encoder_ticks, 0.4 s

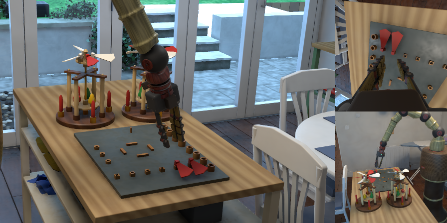R joints 31 43 22 86 38 17 20, 640 -306 921, 30 3 -95, -95 -5 -31, 37. Torso joints 381. Base. Camera -308 -1543 1561, 56 75 -33, 81 -58 5
2399,2535,2303,3031,2481,2240,2281,37,381,0,0,2048

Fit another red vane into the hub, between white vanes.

2426,2605,2314,2966,2511,2214,2273,37,381,0,0,2048
